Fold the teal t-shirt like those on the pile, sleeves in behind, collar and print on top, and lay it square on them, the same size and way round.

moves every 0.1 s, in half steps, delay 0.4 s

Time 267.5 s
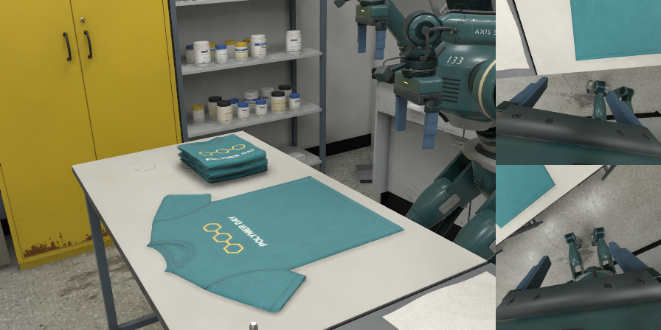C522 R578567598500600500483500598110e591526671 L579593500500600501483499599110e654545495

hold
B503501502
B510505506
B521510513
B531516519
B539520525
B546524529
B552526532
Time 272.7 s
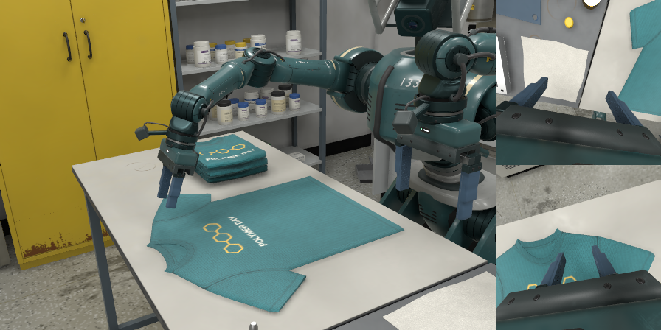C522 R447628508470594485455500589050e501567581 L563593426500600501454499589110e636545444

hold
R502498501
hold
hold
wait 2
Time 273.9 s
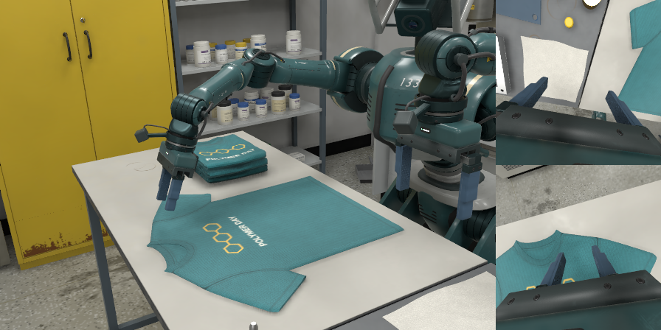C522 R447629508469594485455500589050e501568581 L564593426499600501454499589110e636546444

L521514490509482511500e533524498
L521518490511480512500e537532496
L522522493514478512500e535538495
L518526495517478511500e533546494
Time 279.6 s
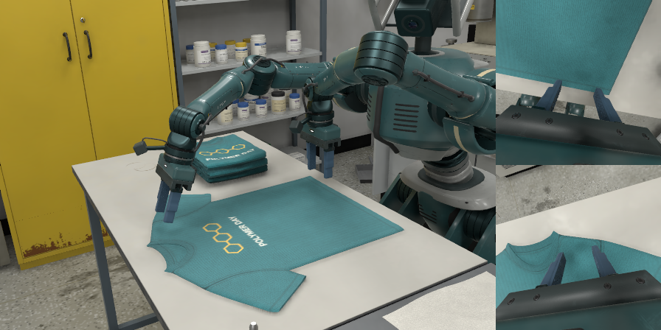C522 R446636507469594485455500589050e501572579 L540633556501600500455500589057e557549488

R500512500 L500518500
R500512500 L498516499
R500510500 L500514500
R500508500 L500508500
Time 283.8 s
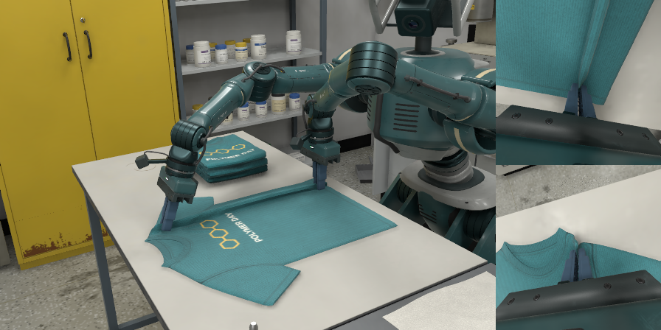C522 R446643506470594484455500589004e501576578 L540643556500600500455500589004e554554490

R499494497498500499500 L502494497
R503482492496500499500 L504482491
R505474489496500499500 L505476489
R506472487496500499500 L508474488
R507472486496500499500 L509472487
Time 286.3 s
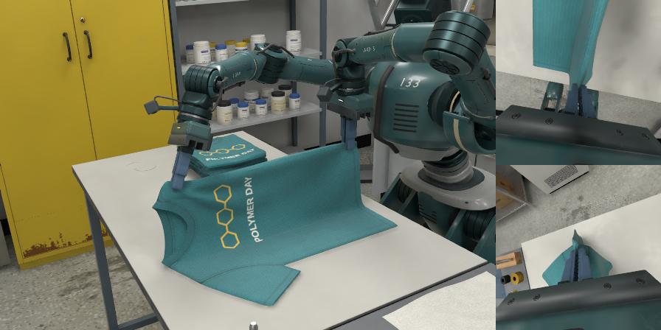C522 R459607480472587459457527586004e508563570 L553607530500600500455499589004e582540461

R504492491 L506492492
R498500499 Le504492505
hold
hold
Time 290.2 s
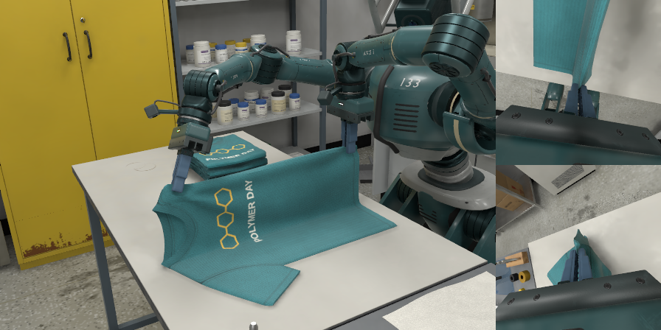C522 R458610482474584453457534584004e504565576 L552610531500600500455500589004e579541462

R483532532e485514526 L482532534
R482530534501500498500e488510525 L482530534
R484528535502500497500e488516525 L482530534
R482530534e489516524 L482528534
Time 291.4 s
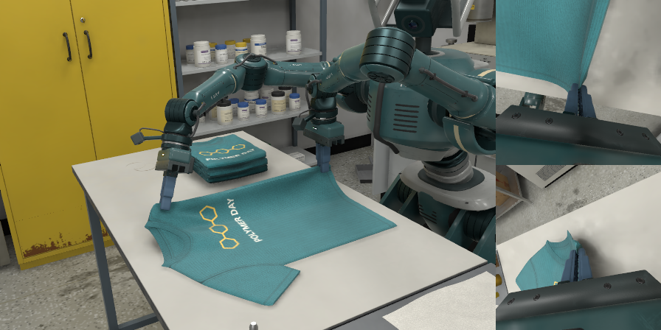C522 R447630504480587455458534584004e496573593 L541630554500600500455500589004e559547486

R488514521501500498500 L489514524
R489514519 L488512521
R489514519503500499500 L489512519
R489512519 L490512518
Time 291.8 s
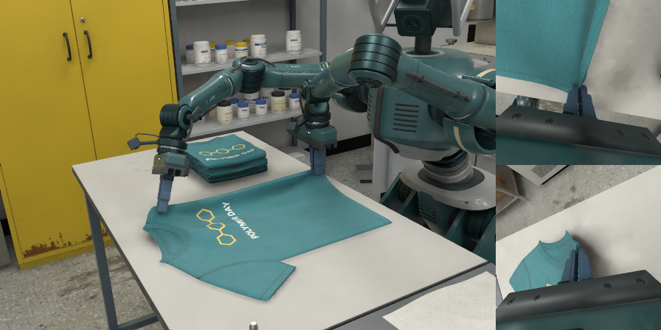C522 R444634510482588455457534584004e495575597 L538635560500600500455500589004e555551492

R490512518503500499500 L490512518
R492510516 L492512516
R492510516503500499500 L493510514499500502500
R493508514 L494508513
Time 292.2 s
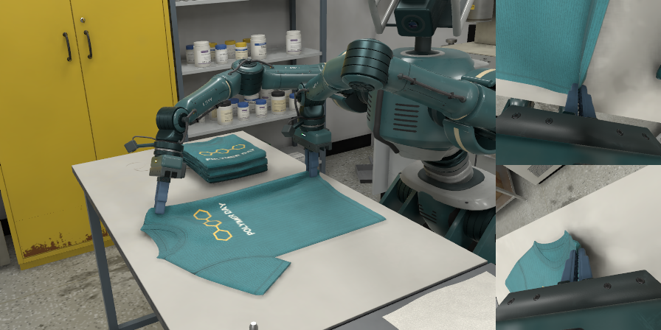C522 R441637515483588456457533584004e494577599 L535638565500600500455500589004e553554497

R496504509502500501500 L494504508
hold
hold
hold
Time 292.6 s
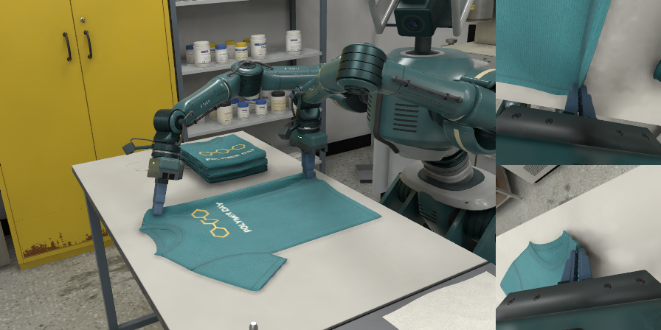C522 R439640518483589458457532585004e494578601 L534640568500600500455500589004e551556500

hold
R500500500502500501540 L500500500500500500540
R500500500502500501540 L500500500500500500540
R500498500502500501540 L500500500500500500540
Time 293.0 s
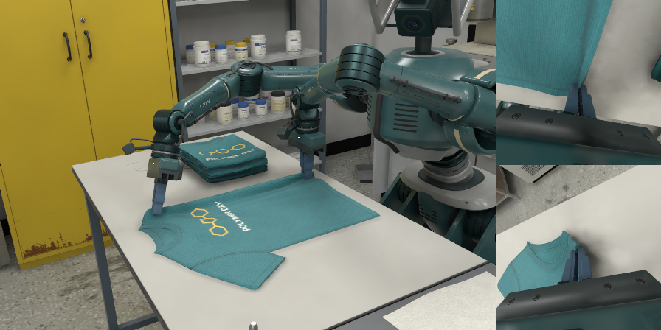C522 R439640519482589459457531585004e494579601 L533641569500600500455500589004e551556502

R500496500502500501536 L500500500500500500534
R499494502 L499498502
R499494502502500501500
R499494502 L501498503
R499492502504500501500 L501494503
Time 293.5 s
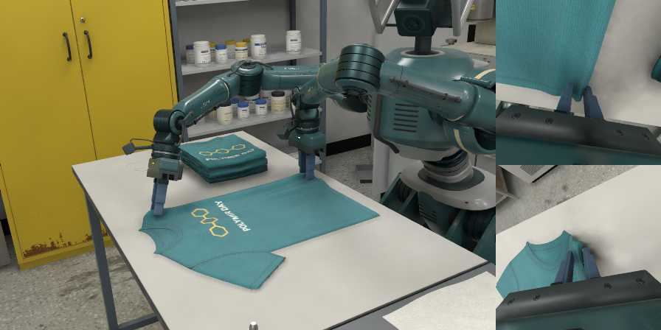C522 R439640520482590460457530585023e494578601 L533641569500600500455500589025e551556502

R499484504506500502500 L498486503e504490505
R498474506507500504500 L497478505e505486503
R499464509507500504500 L494464508e506486502
R500456510508500503500 L492454509e508484503
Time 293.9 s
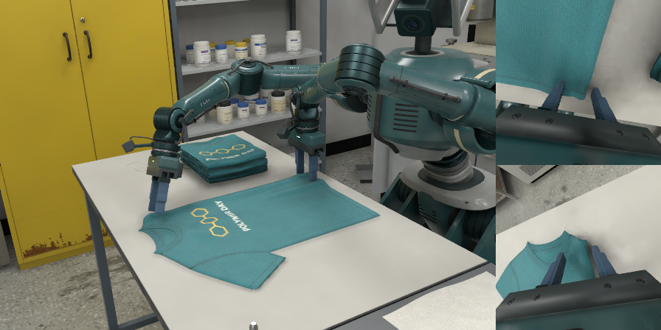C522 R439639520481590461457528586050e494577601 L533640570500600500455500589050e551556502

R500452510509500504500 L494450506e509482501
R500452510509500504500 L495452504e508482498
R502458511507498500500 L496456499e508482496
R505462513508498496500 L496460495
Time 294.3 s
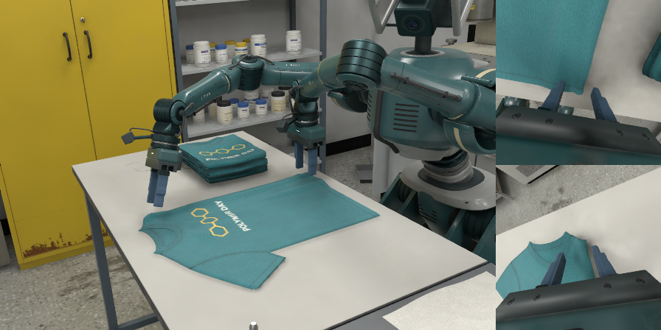C522 R438633521479591465456523587050e494573600 L532635571500600500455500589050e552554503

R510464514507500493500 L498462489499498502500
R512462515506500494500 L497464483
R517462518508500496500 L497464479499500502500
R520464521509500494500 L498462474
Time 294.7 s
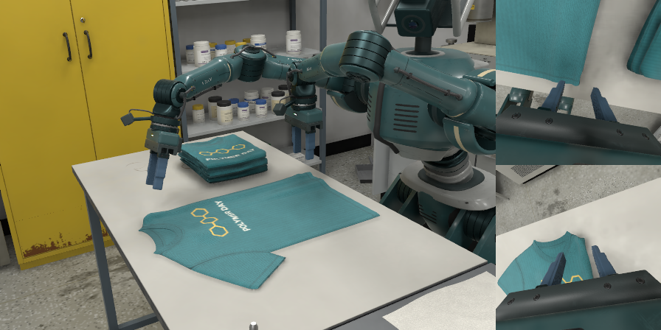C522 R438623524477593471455517588050e496567600 L531625571500600500455500589050e554550502

R523466523509498494500 L500462468499500502500
R526466525506498494500 L500464464
R531466526506500494500 L499464458499500502500
R534464528509500494500 L500464454499500502500
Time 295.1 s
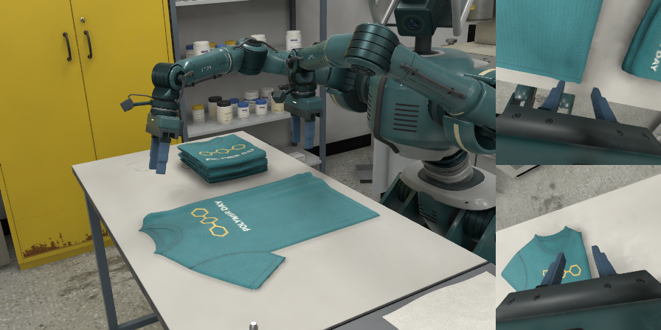C522 R441615527481595476456514589050e497563601 L530616568498600499454500589050e556546499

R538466530509500494500e510470524 L500466450499500502500e527482460
R539466531507500493500e513470531 L501466445499500502500
R543468534507498493500 L501466441
R544468535509498494500 L502466436497500501500
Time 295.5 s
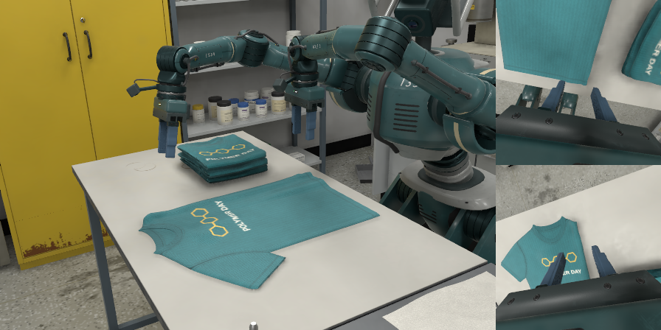C522 R447607532485597481456511589050e498558605 L530608560497600499454500589050e560543491

R549468535508500496500 L503466432
R552468537506500494500 L503468427499500502500
R555470540507498493500 L504468423499500502500
R557470541507498493500 L503468420499500502500e546498449
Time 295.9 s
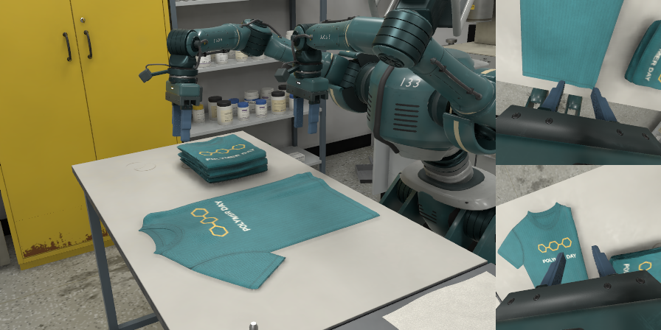C522 R456599539490599487455508589050e500552611 L530600548496600498454500589050e566540481

R560470543509500494500e519478537 L505468414499500502500
R562470544509500494500e520478538 L506468410499500502500
R564472545507500493500e519484539 L505470407499500502500
R561474541507500493500e516490537 L504474411497500501500
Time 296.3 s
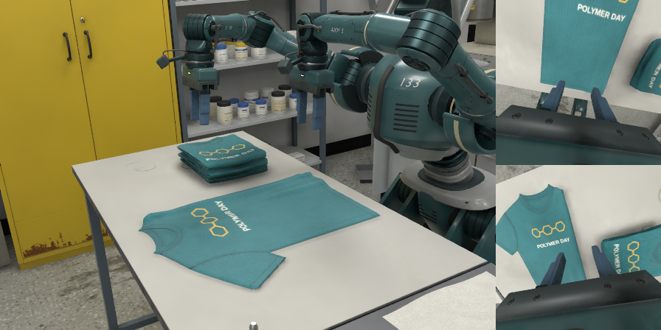C522 R467592548494599492455504589050e503547620 L530593532494600497455500589050e574540469

R538484526e510492521 L504484445497500501500
R513496509 L501494481
hold
hold
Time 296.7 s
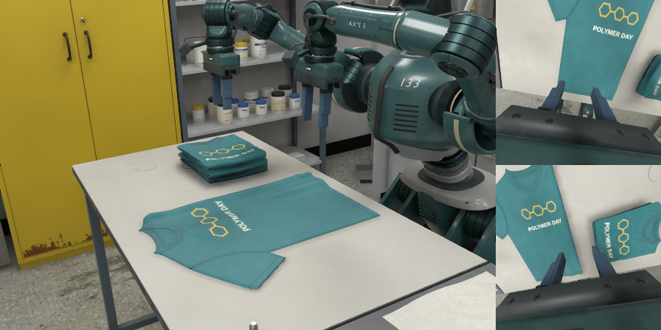C522 R481586557498600498455501589050e507543629 L531586512493600497455499589050e585541458

hold
hold
hold
R501500498
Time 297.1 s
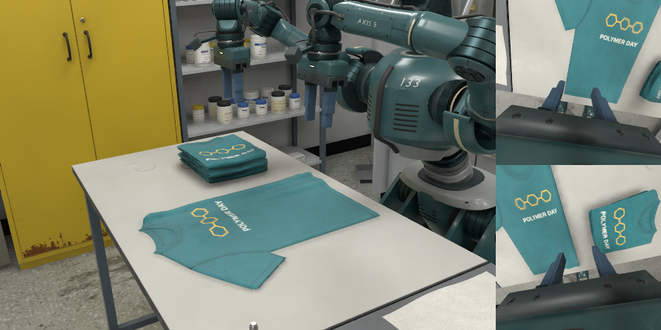C522 R486584561500600500455500589050e508542632 L531584505492600496455500589050e589542455

L502500501
hold
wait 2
R533508491 L466512486498500503500
R565518479 L430524475497500505500
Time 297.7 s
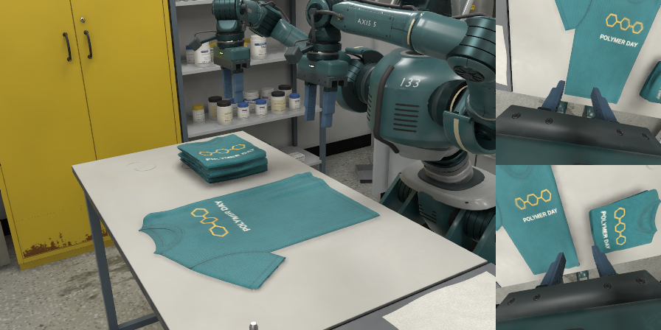C522 R486584561500600500455500589050e508542632 L531584505492600496455500589050e588541455

R573524474 L421530471497500505500
R572526476 L424530470497500508500
R572528476e506488485 L427532472496500509500
R568530474e506486480 L427534472496500507500e467516516
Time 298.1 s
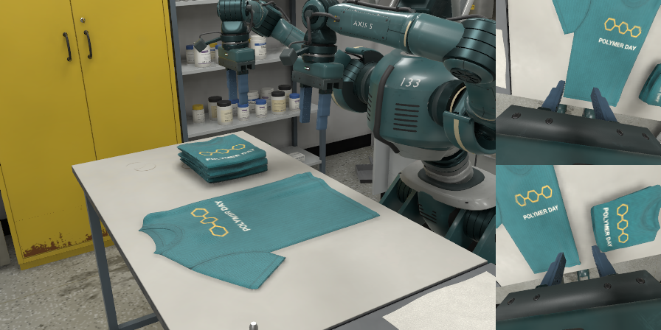C522 R491585559500600500455500589050e509542632 L526585504491599495455500589050e587542455

R566534474 L429534474496500507500e467516516
R563534475 L430536475497500508500e468520515
R563536475 L435538475496500509500
R560538475 L436538476494500508500
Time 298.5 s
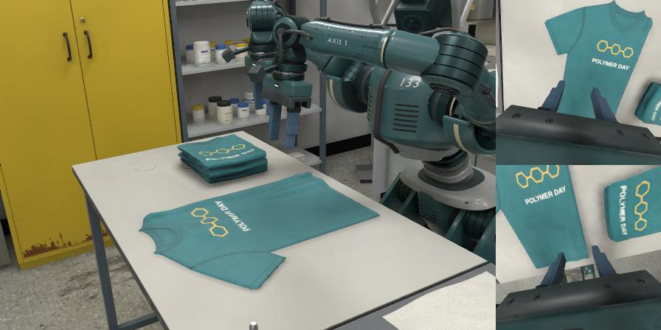C522 R507591553500600500455500589050e509540629 L510592498486599493455500589050e579547457

R556538475 L439540476496500507500
R554540474 L441542477497500508500
R552542473e505490450 L442542478497500508500
R551542474 L444542479496500507500
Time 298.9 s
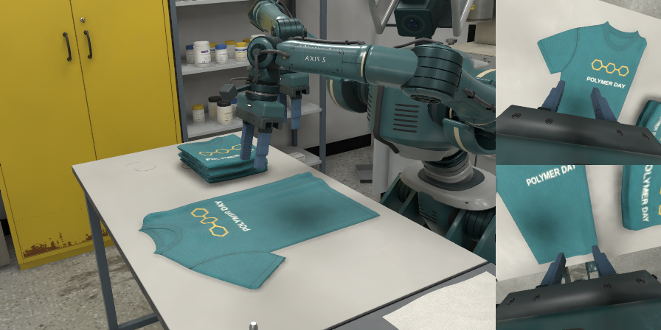C522 R521599548500600500455500589050e510538623 L495600493481598491455500589050e572551461

R550546473500500500500 L444546479496500507500
R550552469 L444552479496500507500
R551558467 L442556478497500505500
R551562467e514506425 L444560479497500505500
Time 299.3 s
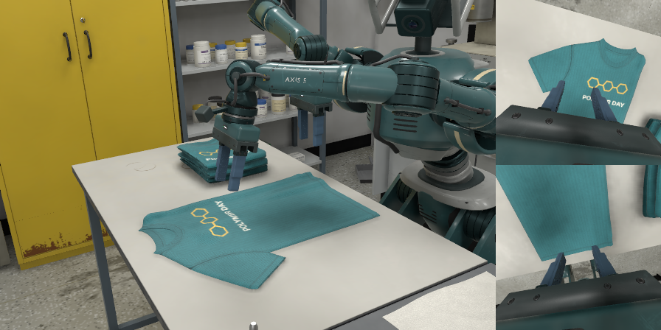C522 R533608542500600500455500589050e510536613 L481609488477597489455500589050e565558465

R547562469 L449560482498500506500
R541560472 L454558483498500506500
R529554479 L466550486497500505500
R519546486 L478542493497500505500
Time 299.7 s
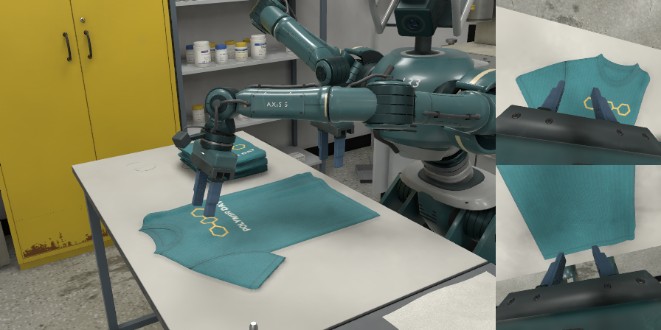C522 R545620535500600501455499589050e511536598 L469621483474596486455500589050e557567471

R510536492 L488534497e495514511
R502530497 L496530499
R499526502 L499524502
R500522500 L500522500
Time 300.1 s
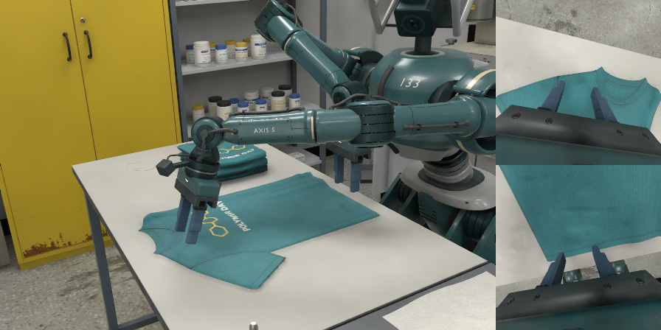C522 R553633530500600501455499589050e514540583 L460633480471594485455500589050e551577480

R500518500e505502489 L501518498
R500514500 L500514500
hold
hold
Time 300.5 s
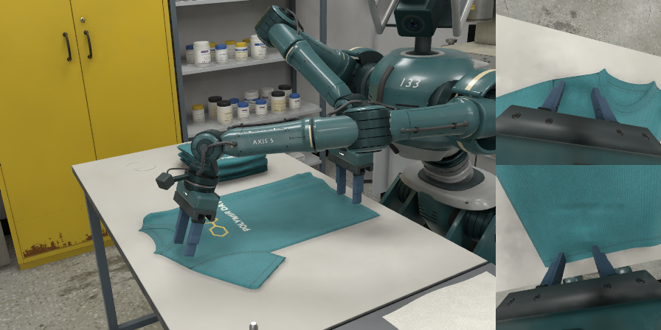C522 R554640529500600500455500589050e514543579 L459639480470594484455500589050e551580481

R500500500
hold
L500500500
R500504500 L502502501
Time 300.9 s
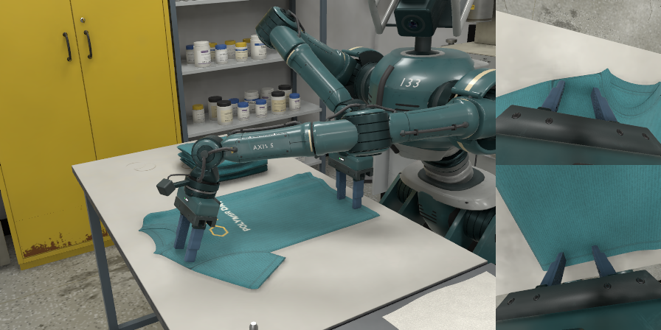C522 R554642529500600500455500589050e515543577 L459642480470594484454500589050e550582481

R503506499 L502506501
R506508499 L502508501
R504506498 L502508501
R502504497
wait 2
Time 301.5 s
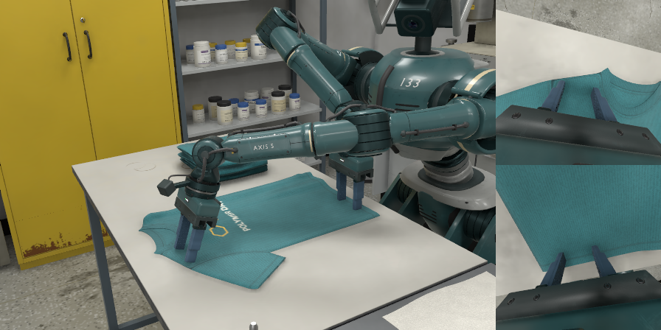C522 R554643529500600500455500589050e515543576 L459642480469594484454500589050e551582481

hold
R500504500500500500490 L503508499501500498490
R500504500500500500490 L503508499501500498490
R500504500500498500490 L502508501498500499490
R500504500500498500490 L500508500498500499490
R500504500500500500490 L500508500501502498490
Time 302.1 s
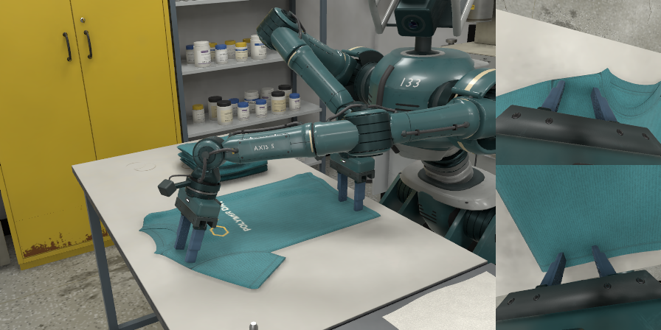C522 R554643529500600500455500589050e515544575 L459642480469594484454500589050e551582481

R500504500500500500490 L502508501501502498490
R499504502500500500490 L501508498499500497490
R499504502500500500490 L501508498498500499490
R499504502502500501490 L500508500500500500490
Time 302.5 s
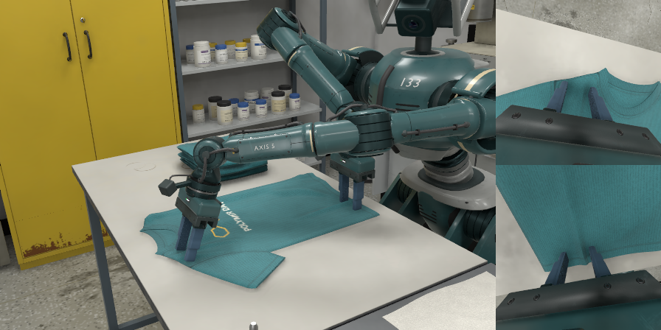C522 R555643529500600500454500589036e515544575 L459642480469594484454500589037e551582480

R500504500502500501492 L501508498501500498491
R500504500501500498494 L502508501501500498494
hold
R500504500500500500500
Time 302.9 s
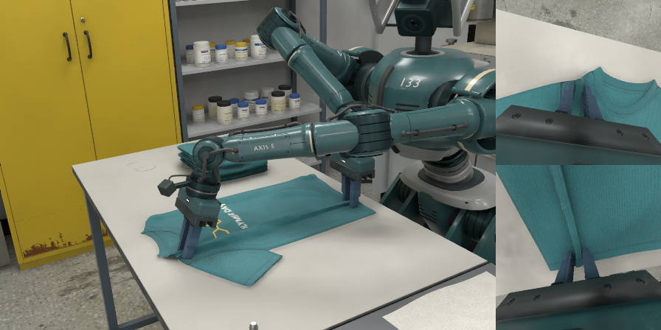C522 R554643529500600499455501589016e515544576 L459642480469594484455500589018e551582481

hold
hold
L500508500498500499490
hold
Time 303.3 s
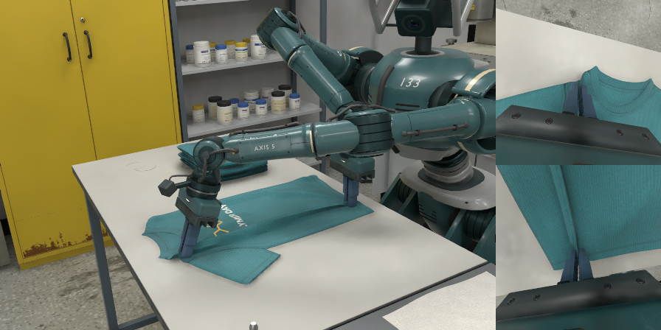C522 R554643529500600500455500589005e515544575 L460642480469594485454499589006e551582480

hold
hold
hold
hold
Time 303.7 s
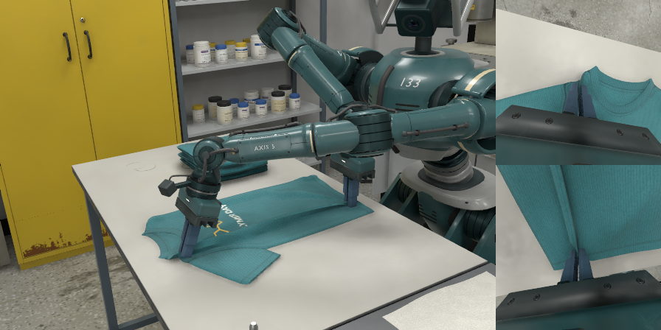C522 R554643529500600500455500589005e515544575 L460642480469594484454500589005e551582480

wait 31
R501488503503500499500 L499492502504500501500
R498472506506500502500 L497476505505500503500
R496462509505500503500 L494462508507500504500
R495462511505500503500 L495460511507500504500
R494462513506500502500 L494462513507500504500
R493462514506500502500 L492462516506500506500
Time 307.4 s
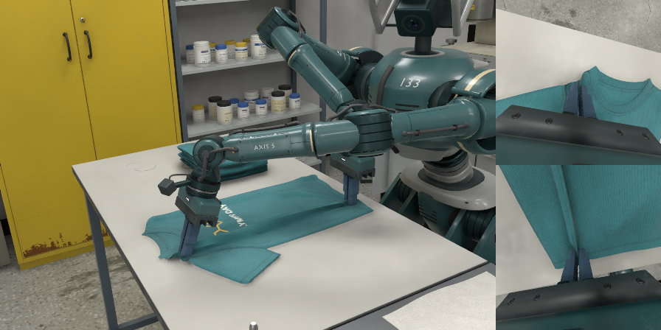C522 R554642529500600501455499589005e515543576 L459641481469594486454498589005e551582480

R489460519507500504500 L488460521509500508500
R488458525508500506500e508476524 L485458526512500511500
R486458532511500505500e506476531 L484458530512498511500
R484460535511500505500e503480536 L481458535511498512500
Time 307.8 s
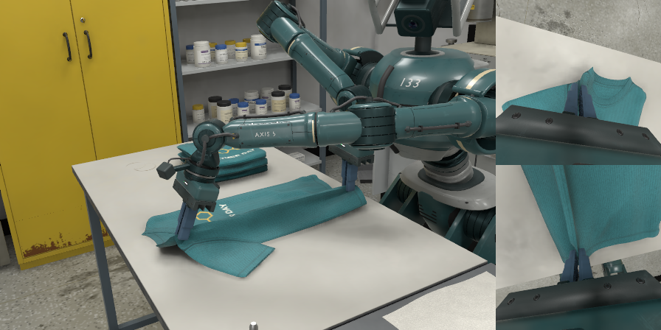C522 R553633532498600505455494589005e515540580 L458632483465593490455493589005e552578479

R481460538509500504500e501482537 L480460537511500512500
R481460538509500504500 L480460537511500512500
R483460537511500505500 L480460537512500511500
R483462537511500505500 L480462537514498512500e497484512
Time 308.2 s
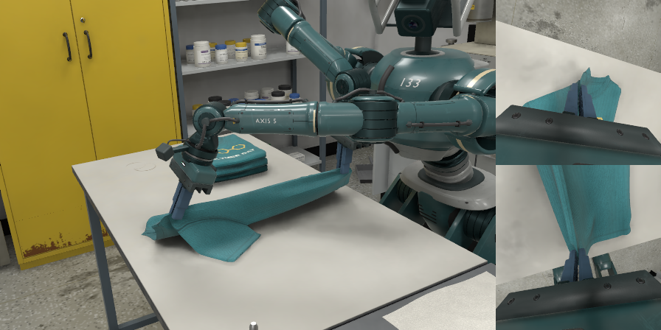C522 R550624538494599512455487588005e516535586 L455623489459591497455482587005e552575478

R481464535511500505500 L480462533513498513500
R481464535509500504500 L482462534511498512500
R484466535509500504500 L482468534512498511500
R485470533511500505500 L480470533514500512500
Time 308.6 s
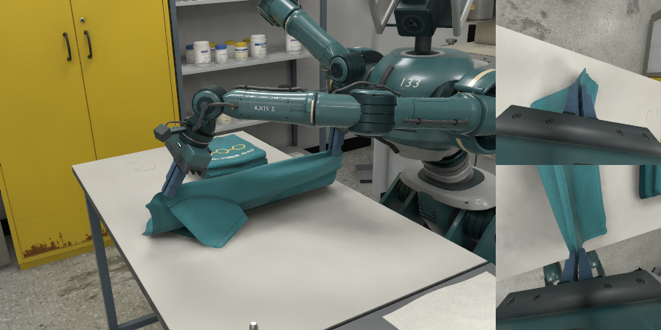C522 R546615546490598519456479587005e517531595 L451614498451587505457470585005e552572481

R485474529509500504500e509488523 L483474529512498511500
R485476526507500504500 L484476528508498510500
R485478529507500504500 L487476527506498509500
R487480527509500504500 L486478524507498507500
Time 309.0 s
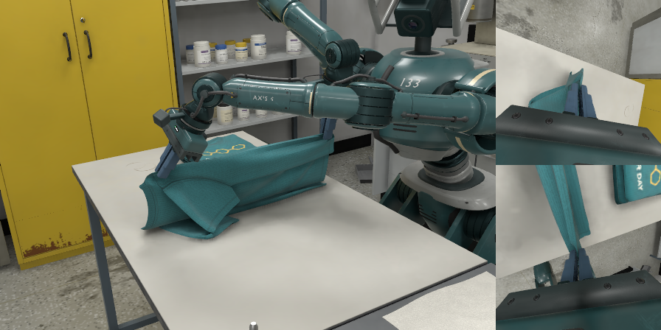C522 R542607554487596526456471585005e517529602 L447606506444582512458459581005e551569483

R489482524509500504500 L487482523509498508500
R489482524508500503500 L487484523509498508500
R490486522508500503500 L488486521507498507500
R490488518507500504500 L489488519507500507500
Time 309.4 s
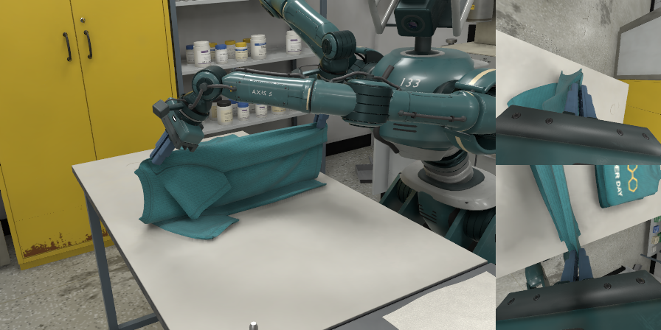C522 R539602560484594531457465583005e518527608 L444601512438577517460451577005e551569485

R495494511 L493494510
hold
hold
L500500500
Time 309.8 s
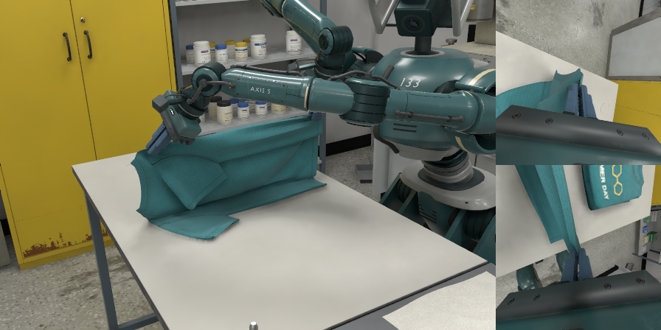C522 R536598565481591536458459581005e518527612 L441597517434572521462444574005e550569487

hold
hold
hold
hold
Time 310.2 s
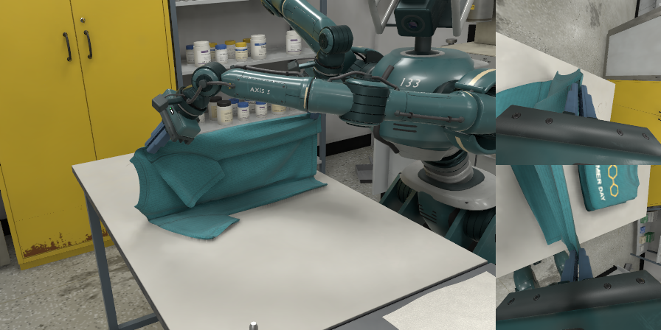C522 R536598566480591537459458581005e519527612 L441597518433571522463443573005e550569488

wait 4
R495500511503502499500e504498508 L493500510503498502500
R488500521504502501500 L488502521505498503500
R489502524505500503500 L488504525505500503500
R491504520505500503500 L488504521505500503500
R493504514 L492504516505500503500
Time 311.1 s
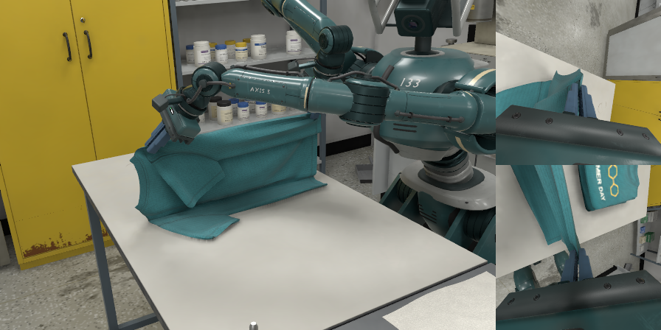C522 R536598566481591537459458581005e519527612 L441597517433571522463443573005e550569488

R492506512504500501500 L492506512505500503500
R496510509506500502500 L494510508
R498514506505500503500 L496514507502500501500
R498516503503500502500 L497518505
